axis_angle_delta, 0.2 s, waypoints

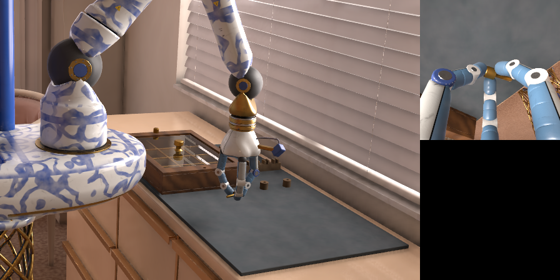R 409 -106 77, 0 0 -100, -99 -16 0, 12, tips 0 -13 146, 14 8 146, -12 7 146. Base. Camera -324 -1386 614, 44 86 -27, 90 -44 7

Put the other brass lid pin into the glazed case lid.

position: 0.1 0.5 4.1; rotation: 0.00 0.00 1.00 2.0; gripper: 0.0; thumb: 0.0 1.1 -0.5; index: -1.5 -0.9 -0.8; middle: 1.3 -0.8 -0.7
